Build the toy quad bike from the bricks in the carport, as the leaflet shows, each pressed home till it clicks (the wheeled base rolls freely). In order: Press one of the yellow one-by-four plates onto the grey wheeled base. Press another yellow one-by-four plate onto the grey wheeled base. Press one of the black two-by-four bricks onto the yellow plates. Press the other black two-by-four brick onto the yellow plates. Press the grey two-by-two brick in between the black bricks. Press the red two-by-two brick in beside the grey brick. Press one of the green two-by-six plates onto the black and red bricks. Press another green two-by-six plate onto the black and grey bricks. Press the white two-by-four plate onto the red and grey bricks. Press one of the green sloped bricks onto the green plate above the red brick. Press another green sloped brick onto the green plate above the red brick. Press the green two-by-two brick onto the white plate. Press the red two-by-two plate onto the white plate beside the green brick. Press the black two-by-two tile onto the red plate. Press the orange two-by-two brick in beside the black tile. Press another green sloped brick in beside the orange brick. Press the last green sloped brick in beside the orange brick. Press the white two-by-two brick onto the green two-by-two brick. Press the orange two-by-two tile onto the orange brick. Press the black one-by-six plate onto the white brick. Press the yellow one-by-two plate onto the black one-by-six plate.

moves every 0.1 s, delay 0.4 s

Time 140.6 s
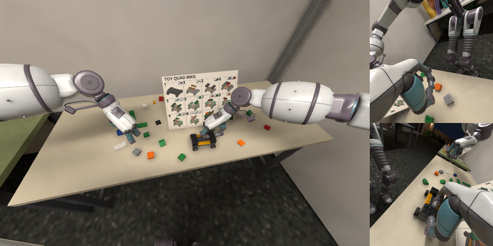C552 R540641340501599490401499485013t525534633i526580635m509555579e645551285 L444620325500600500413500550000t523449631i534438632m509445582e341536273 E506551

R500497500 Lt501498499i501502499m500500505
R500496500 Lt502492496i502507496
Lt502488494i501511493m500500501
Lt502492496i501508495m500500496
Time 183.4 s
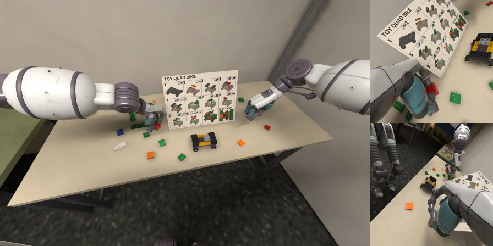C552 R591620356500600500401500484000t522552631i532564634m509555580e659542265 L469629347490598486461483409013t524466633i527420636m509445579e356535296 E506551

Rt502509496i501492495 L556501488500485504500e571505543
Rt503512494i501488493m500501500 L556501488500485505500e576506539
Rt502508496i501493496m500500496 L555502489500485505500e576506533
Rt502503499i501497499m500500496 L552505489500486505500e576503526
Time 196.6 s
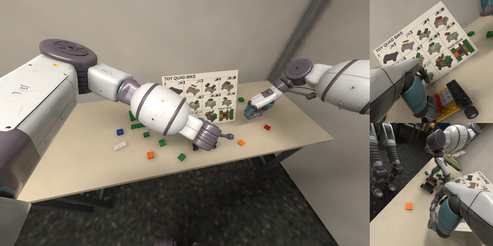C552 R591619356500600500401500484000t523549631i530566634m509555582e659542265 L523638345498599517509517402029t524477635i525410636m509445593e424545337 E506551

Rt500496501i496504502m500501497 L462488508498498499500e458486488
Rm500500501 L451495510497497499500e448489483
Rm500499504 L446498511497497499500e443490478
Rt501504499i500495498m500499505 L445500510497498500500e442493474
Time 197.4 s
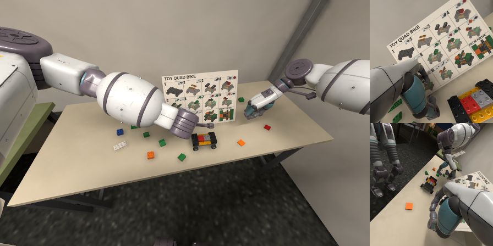C552 R591619356500600500401500484000t523548632i529567635m509555581e660542265 L501631350499599513513513402026t524474633i525410636m509445593e402537331 E506551

Rt501497501i500503501m500500497 L445500511497497499500e453495461
Rt500497501m500501499 L445500511497497500500e456497460
Rm500500502 L445500511497498500500e460497459
Rt500501499i500499499m500500505 L445500511497497500500e462499458
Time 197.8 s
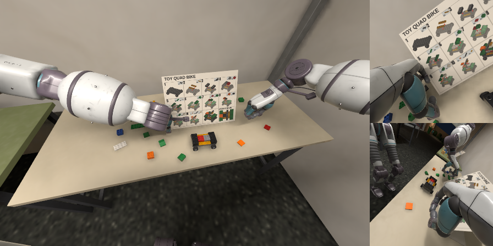C552 R591620356500600500401500484000t523551631i530564634m509555580e659542265 L478631354499600509516509402026t524474633i525410636m509445593e380534318 E506551

Rt501507497i501493497 L445501510498497500500e464507456
Rt502512494i501489493m500500501 L446503510498497500500e468512457
Rt502510496i501491495m500501497 L455515508498498500500
Rt501504498i499496498m500500496 L468526507498499500500
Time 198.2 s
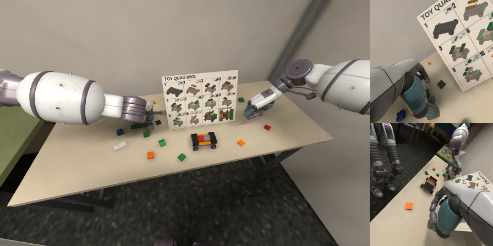C552 R591619356500600500401500484000t523548632i529567635m509555580e660542265 L456631358500600504519504402026t524474633i525410636m509445593e361532302 E506551

Rt500499500i497501501m500500497 L484530504499499500500
Rt500497501i497503502m500501497 L494525502
Rt500497501m500500501 L500515500
Rm500499504
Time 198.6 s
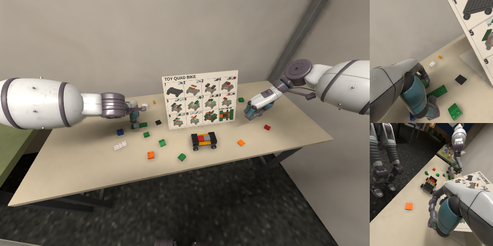C552 R591620356500600500401500484000t523552631i533564633m509556581e660542265 L437635362500600501523501403026t524474633i525410636m509445593e349536286 E506551

Rt501504498i501497497m500499506 L500501500
Rt502510495i501491494m500500503
Rt502512494i501489493m500500499
Rt501506497i500494497m500500496
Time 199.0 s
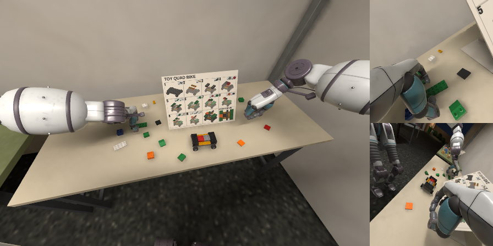C552 R591620356500600500401500484000t523548632i529567635m509556579e659542265 L434644363500600500524500403026t524474633i525410636m509445593e348540285 E506551

Rt501501500i498499500 Le497507496
Rt500497501i496504502m500500497 Le496514493
Rt500497501m500501499 Le496517492
Ri499502501m500500502 L500499500e496512493
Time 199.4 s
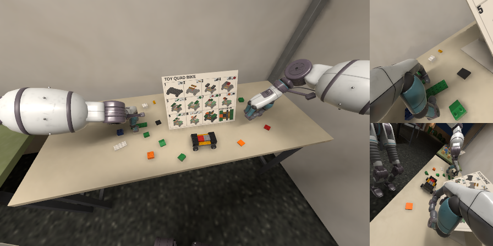C552 R591620356500600500401500484000t523551630i534563633m509555582e659542265 L434644363500600500524500403026t524474633i525410636m509445593e348540285 E506551

Rt501501500i500499500m500500505 Le497512494
Rt502507497i501494496 L500500500e497511494
Rt502512494i501489493m500500501
Ri501490494m500500497
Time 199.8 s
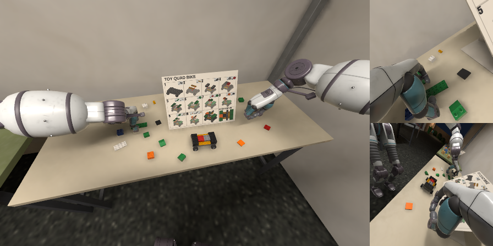C552 R591620356500600500401500484000t523548632i530567635m509555579e659542265 L434644363500600500524500403026t524474633i525410636m509445593e347544283 E506551

Rt501505498i499495498
Rt501500500i496501501m500500497
Rt500497501i495505502m500500497
Rt500497501m500501500
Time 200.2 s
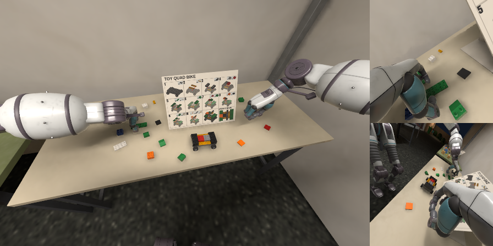C552 R591620356500600500401500484000t524551631i532564633m509555583e659542265 L434644363500600500524500403026t524474633i525410636m509445593e346548281 E506551

Rm500500503 L498506505500501500500
Rt501503499i500497499m500499505 L496513511500503500500
Rt502509496i501491496 L495518513
Rt502512494i501488494m500501500 L496519509500502500500
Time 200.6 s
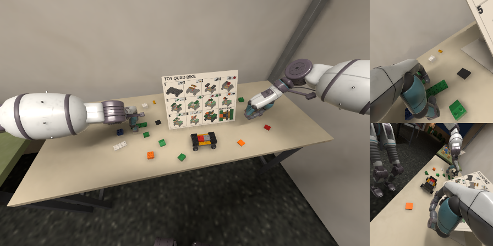C552 R591620356500600500401500484000t523549631i530567635m509555579e659542265 L434644363500600500524500403026t524474633i525410636m509445593e346548281 E506551

Rt501508496i501492496m500500496 L499517504
Rt501503499i498498499m500500496 L500515501
Rt500498500i495504501m500500497 L500509500
Rt500497501i497504501m500501498
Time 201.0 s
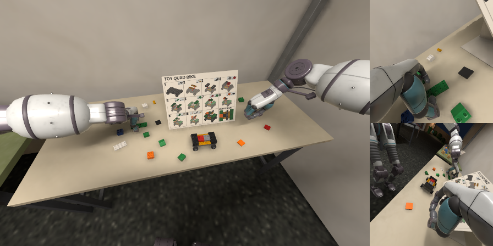C552 R591620356500600500401500484000t524551631i531565634m509554583e659542265 L432649366500600500521500402026t524474633i525410636m509445593e347549282 E506551

Rm500500502 L500502500
Ri499500500m500500504
Rt501506497i500494497m500499505 Li500501500
Rt502511494i502489494m500500502 Lt500496500i500504500
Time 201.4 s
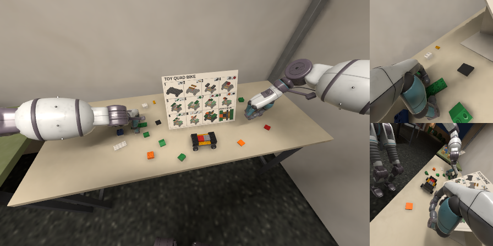C552 R591619356500600500401500484000t523550631i530566634m509555579e659542265 L432654367500600500520500402026t524474633i525410635m509445593e348552284 E506551

Rt502512494i502489494m500500498 Lt500495500i500505500
Rt501505498i499495498m500500496
Rt500501500i495502501 Lt500497500i501504501
Rt500497501i495505502m500500497 Li501504501
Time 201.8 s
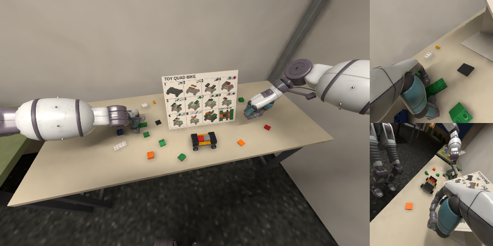C552 R591620356500600500401500484000t524550631i530565634m509555583e659542265 L432654367500600500520500402026t524474633i525411635m509445593e348552284 E506551

Ri497503501m500501500 Lt500498500i501504501
Rm500500503 Lt500497500i500505500
Rt500502499i500497499m500500505 Lt500497500i500505500
Rt501508496i501492495 Lt500501500i500501500
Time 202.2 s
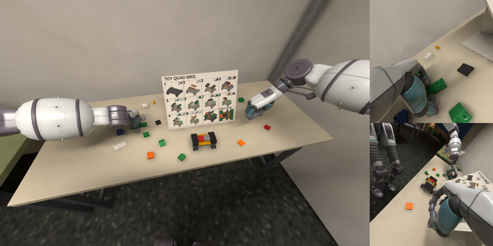C552 R591620356500600500401500484000t523551631i531565634m509555579e659542265 L432654367500600500520500402018t524469633i526416635m509445593e348552284 E506551

Rt502512494i502489493m500501500 Lt500498499i500502499m500500499
Rt502508496i501493496m500500496 Lm500500497
Rt501503499i497498500 Lt500496499i500503499
Rt500497501i495504502m500500497 Lm500501497
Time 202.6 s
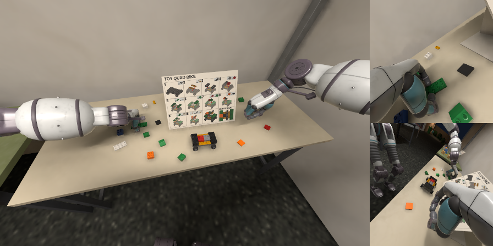C552 R591620356500600500401500484000t523549631i530566634m509555582e659542265 L432654368500600500520500402014t524467634i526420635m509445593e348552284 E506551

Rt500497501i497504502
Rm500500502
Ri499500500m500499504
Rt501506498i500494497m500499505
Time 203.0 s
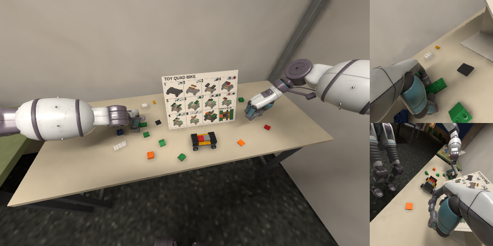C552 R591619356500600500401500484000t523551631i532564634m509555579e659542265 L432654367500600500520500402013t524466633i526420635m509445590e348552284 E506551

Rt502511495i501489494m500500502
Rt502511495i501489494m500501498
Rt501505497i499495497m500500496
Rt501500499i497501500m500500496 L499499500
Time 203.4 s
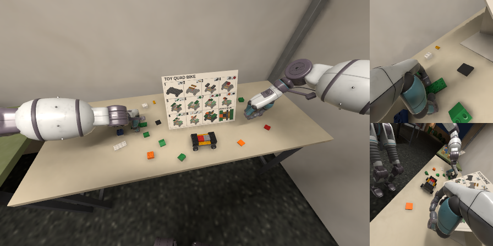C552 R591619356500600500401500484000t523549632i529567635m509555582e659542265 L432654367500600500520500402013t524466633i526420635m509446589e348552284 E506551

Rt500497501i496504502m500500497 L499495500
Rm500501500 L499492500
Rm500500503 L500490500t500496499i501505499m500499499
Rt501502499i501497498m500500505 L500490499
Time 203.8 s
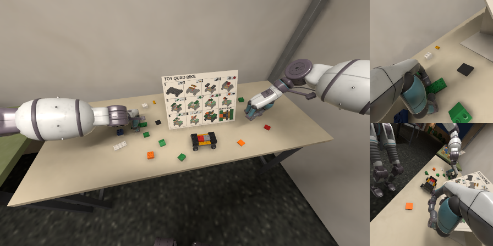C552 R591619356500600500401500484000t523551631i532564634m509555580e659542265 L432654367500600500520500402013t524466633i526420635m509446589e348552284 E506551

Rt501508496i501492495 L501489500t500494498i501506498m500500498e498492499
Rt502512494i501489493m500500501 L501484500t500493497i501507497m500500498
Rt502508496i501493496m500500496 L500476500
Rt501503499i498498499m500500496 L502467499500501500500
